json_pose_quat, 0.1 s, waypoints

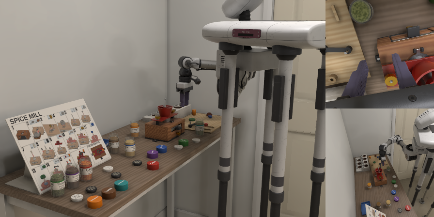R 554 2 168, 0 2 -100, -38 93 2, 41. Base. Camera -942 1361 620, 76 -61 -23, -63 -78 0
{"arm": {"position": [0.554, 0.002, 0.168], "rotation": [0.003, -0.192, 0.981, 0.009], "gripper": 0.041}, "base": [0.000, 0.000, 0.000]}

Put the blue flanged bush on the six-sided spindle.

{"arm": {"position": [0.577, -0.075, 0.141], "rotation": [0.002, -0.303, 0.953, 0.003]}}
